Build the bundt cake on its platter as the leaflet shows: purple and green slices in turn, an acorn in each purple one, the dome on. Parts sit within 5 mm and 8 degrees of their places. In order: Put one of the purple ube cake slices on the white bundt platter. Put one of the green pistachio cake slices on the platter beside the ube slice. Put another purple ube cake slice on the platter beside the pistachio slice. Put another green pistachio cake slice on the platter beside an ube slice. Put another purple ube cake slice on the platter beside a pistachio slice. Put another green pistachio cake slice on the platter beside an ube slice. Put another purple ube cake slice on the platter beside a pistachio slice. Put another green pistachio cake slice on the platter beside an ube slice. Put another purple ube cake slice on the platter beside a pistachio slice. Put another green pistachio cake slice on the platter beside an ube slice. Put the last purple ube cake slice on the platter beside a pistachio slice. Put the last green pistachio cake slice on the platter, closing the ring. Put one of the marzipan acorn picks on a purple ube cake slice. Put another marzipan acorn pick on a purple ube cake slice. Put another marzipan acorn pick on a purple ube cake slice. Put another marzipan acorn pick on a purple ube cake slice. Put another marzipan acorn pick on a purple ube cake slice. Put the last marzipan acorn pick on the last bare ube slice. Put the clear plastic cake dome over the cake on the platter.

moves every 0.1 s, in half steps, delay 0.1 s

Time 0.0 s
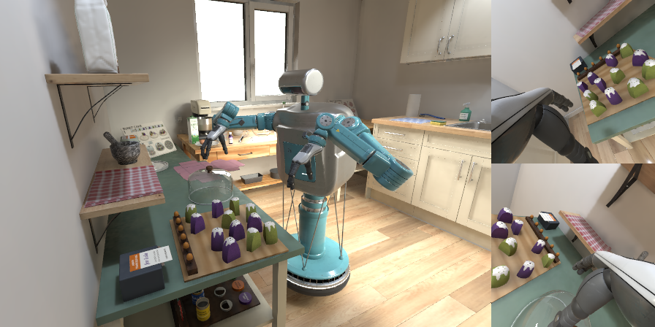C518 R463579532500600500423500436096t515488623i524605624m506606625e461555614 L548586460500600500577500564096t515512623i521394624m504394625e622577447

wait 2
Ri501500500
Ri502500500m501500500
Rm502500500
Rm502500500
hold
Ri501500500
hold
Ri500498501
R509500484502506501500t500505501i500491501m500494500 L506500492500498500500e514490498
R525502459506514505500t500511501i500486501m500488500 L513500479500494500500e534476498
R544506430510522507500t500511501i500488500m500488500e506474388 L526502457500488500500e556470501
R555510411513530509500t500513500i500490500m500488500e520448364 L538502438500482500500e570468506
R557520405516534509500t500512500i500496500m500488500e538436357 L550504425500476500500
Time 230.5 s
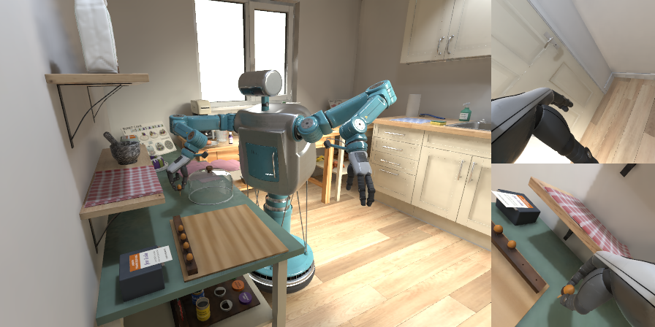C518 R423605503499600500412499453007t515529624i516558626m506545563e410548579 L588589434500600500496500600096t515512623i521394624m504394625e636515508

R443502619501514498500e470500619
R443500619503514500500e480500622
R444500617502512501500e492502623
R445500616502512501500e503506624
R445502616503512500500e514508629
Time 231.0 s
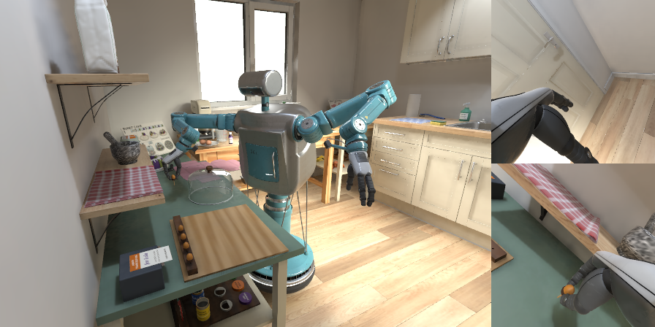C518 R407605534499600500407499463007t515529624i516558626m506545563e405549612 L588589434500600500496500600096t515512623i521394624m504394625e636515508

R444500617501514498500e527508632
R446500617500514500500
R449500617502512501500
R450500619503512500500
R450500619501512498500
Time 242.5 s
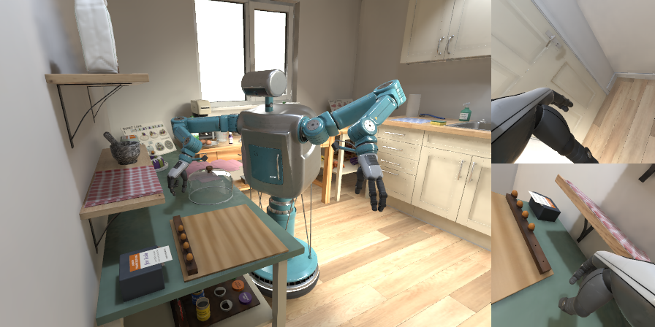C518 R422614506500600499432499427018t515523624i515570625m506543574e409554591 L592589425500600500496500600096t515512623i521394624m504394625e640515499

hold
R508500479500496500500
R519500454500492500500
R529500430500488500500
R537500413500484500500
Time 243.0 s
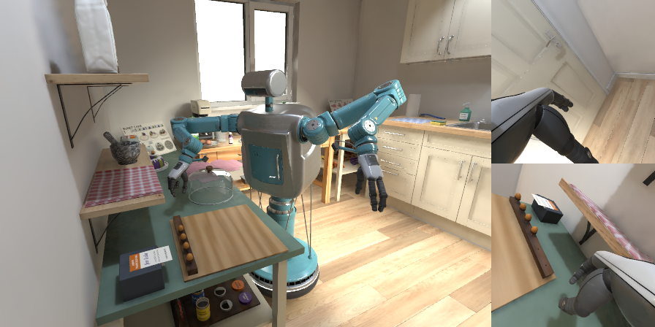C518 R425614500500600499435499424018t515523624i515570625m506543574e410554582 L592589425500600500496500600096t515512623i521394624m504394625e640515499

R539500402500484500500e523498408
R541500401500484500500e530496408
R541498401500482500500e537500413
R537500398500482500500e541504416
R521502397499484502500e546508420
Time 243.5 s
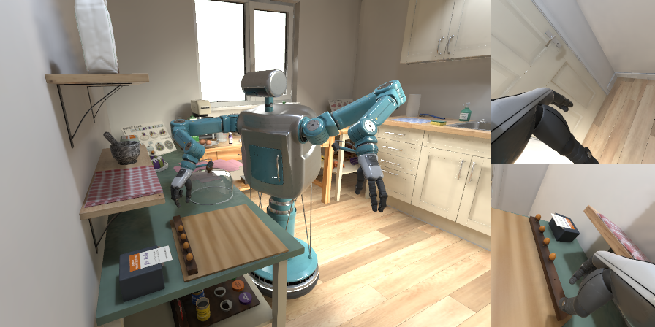C518 R436614473500600501447501415018t515523624i515570625m506543574e419554558 L592589425500600500496500600096t515512623i521394624m504394625e640515499

R504504399497484500500e548510428
R495508422498488499500
R493514448497492500500
R494514471499496502500
R495506486
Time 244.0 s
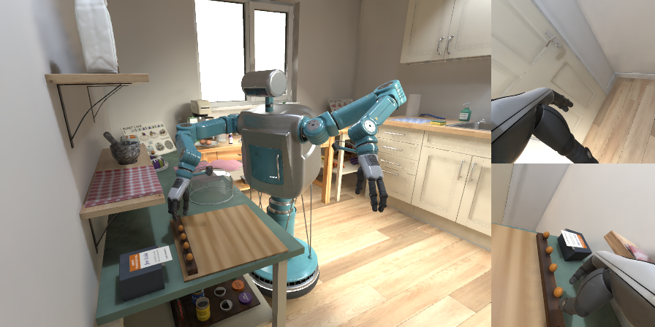C518 R437616454500600500456501410018t515523624i515570625m506543574e428557546 L592589425500600500496500600096t515512623i521394624m504394625e640515499

R498502496
hold
hold
hold
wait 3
R499500502
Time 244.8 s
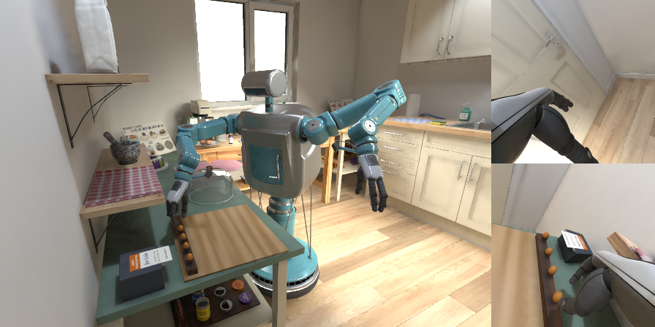C518 R436617452500600500457500410018t515523624i515570625m506543574e429558544 L592589425500600500496500600096t515512623i521394624m504394625e640515499

hold
hold
hold
R500514500
R499530502498500499500
R500542500
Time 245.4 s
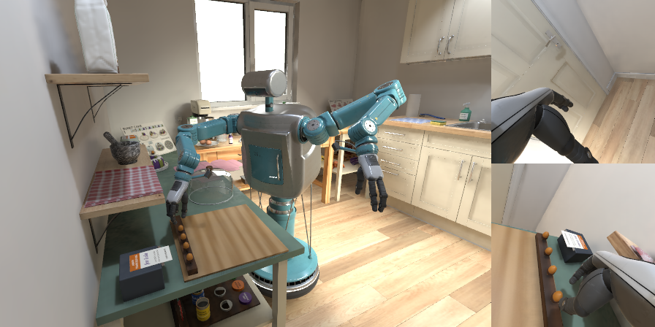C518 R436619452500600500457500410018t515523624i515570625m506543574e429559545 L592589425500600500496500600096t515512623i521394624m504394625e640515499

R498544499t500503500i500497500
R500536500t500505500i500495500
R500522500t500505500i500495500
R500510500t500505500i500495500
Rt500504500i500495500
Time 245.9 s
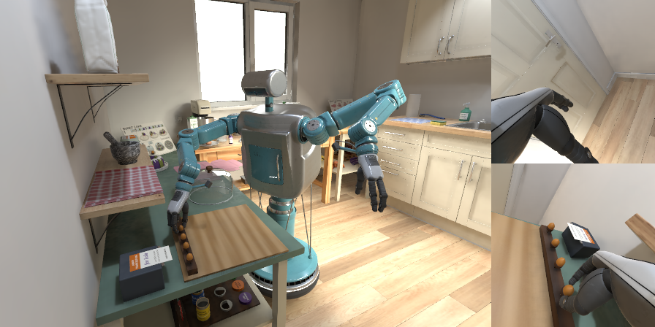C518 R436628452500600500457500410011t515528624i515565626m506543574e430564544 L592589425500600500496500600096t515512623i521394624m504394625e640515499

Rt500504500i500494500
Rt500499500i501494500
Rt500503499i500496499
Rt501508498i501494498m500500498
R500498500t501513496i501492496m500500497
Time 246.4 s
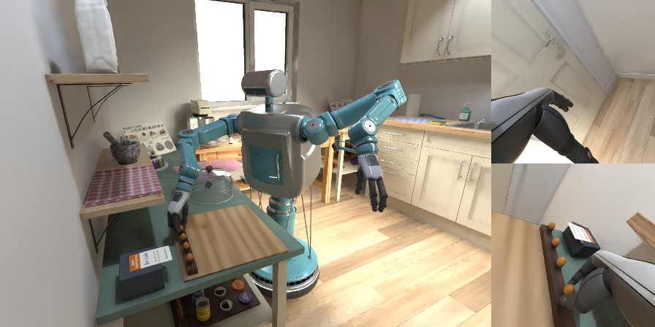C518 R436628452500600500457500410009t515528625i516561626m506544574e430564544 L592589425500600500496500600096t515512623i521394624m504394625e640515499

R500490500
R500480500t501512497i502490497m500500497
R500466500m500500497e496476499
R502456501m500500497
R508456503
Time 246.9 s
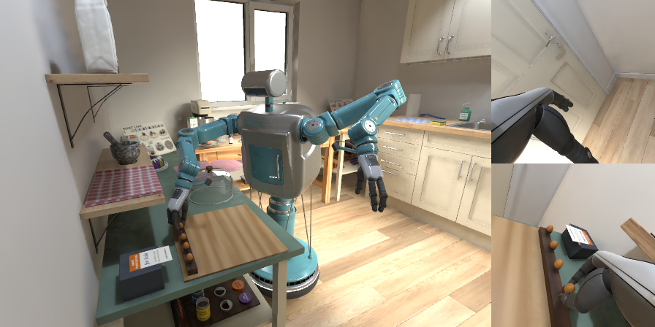C518 R436624452500600500457500410005t515532624i516561625m507544570e430561544 L592589425500600500496500600096t515512623i521394624m504394625e640515499

R517460507t500510497m500500497
R524468515
R527472525
R519468531500502500500t501510497m500500497
R509464539500504500500
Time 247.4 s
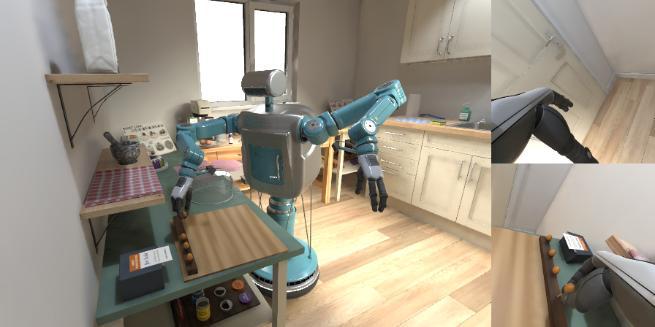C518 R441614455500600499457500410005t515532624i516561625m507544566e427556547 L592589425500600500496500600096t515512623i521394624m504394625e640515499

R498470560503508500500e469472542
R493480581503512500500m500501498e461476556
R490488582500512500500e463486560
R492496566500510500500
R496500536
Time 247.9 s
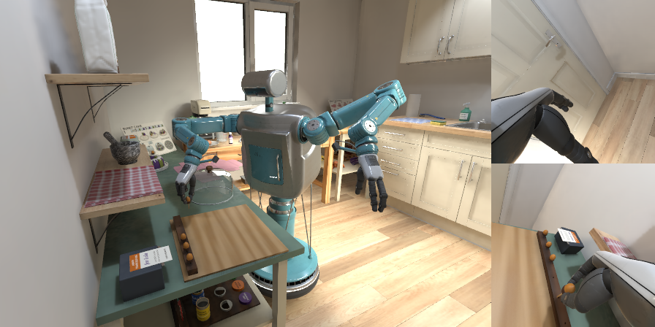C518 R440607472500600499450499413006t515532624i516561625m507545563e419551559 L592589425500600500496500600096t515512623i521394624m504394625e640515499

hold
hold
hold
B499499500
B497492500
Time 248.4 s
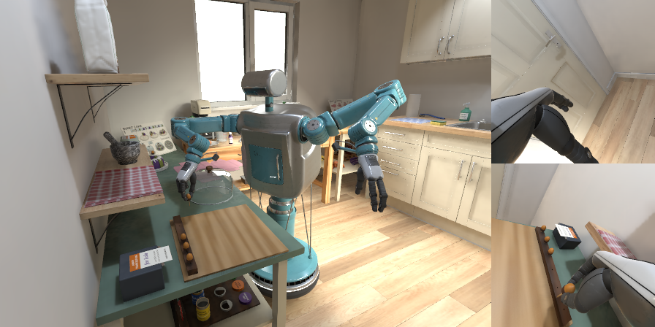C518 R440607477500600499448499415006t515532624i516561625m507545562e417550562 L592589425500600500496500600096t515512623i521394624m504394625e640515499

B494481500
B489468500
B485457500
B483449500
B482445500
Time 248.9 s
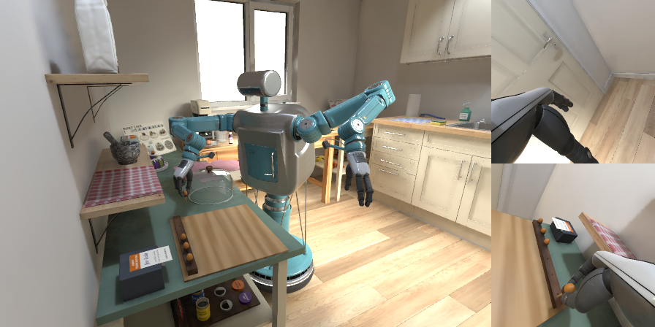C518 R433607489500600500448500415006t515532624i516561625m507545562e410550574 L585589437500600500496500600096t515512623i521394624m504394625e633515511

B481445500
R502500501 B482448500
B485455500
Rt502510498i501489497 B488464500
B492476500
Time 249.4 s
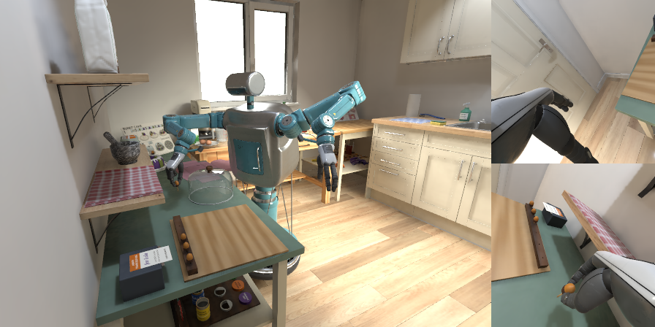C518 R417607516500600499448499415006t515532624i516561625m507545562e394550601 L569588464500600500496500600096t515512623i521394624m504394625e617515537

B497490500
hold
hold
hold
hold
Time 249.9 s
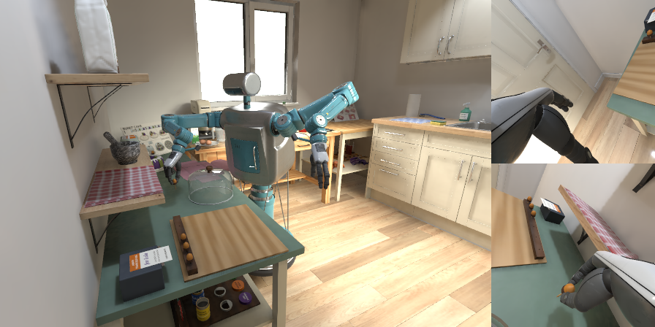C518 R414607521500600500448500415006t516532625i515561626m507545562e391550606 L566589469500600500496500600096t515512623i521394624m504394625e613515543

hold
hold
R489496525500504500500
R475492554500508500500
R466492584500510500500
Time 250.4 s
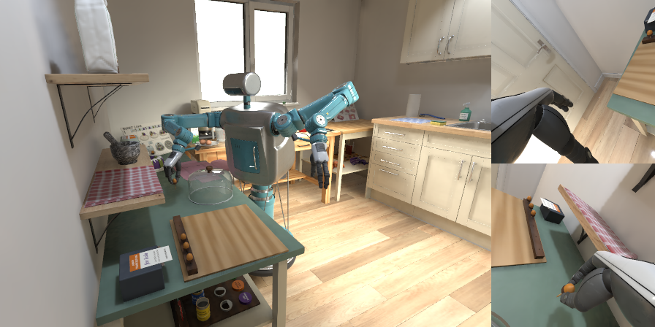C518 R412606524500600499446499416006t516532625i515561626m507545562e388550611 L566589469500600500496500600096t515512623i521394624m504394625e613515543

R459494606500512500500e471494598
R454496617500516500500e476494611
R450498619501516498500e485498618
R448500618503516500500e495502622
R444502617503516500500e507504626
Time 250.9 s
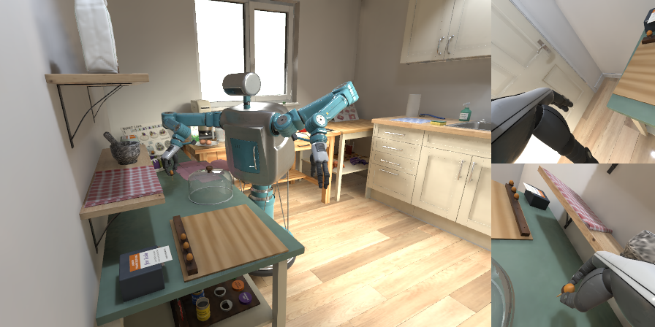C518 R402605550500600499437499422006t516532625i515561626m507545562e383549635 L566589469500600500496500600096t515512623i521394624m504394625e613515543

R440502615503516500500e517504632
R439500614500516500500
R440500615500516500500
R442500616503518500500
R446500617503518500500
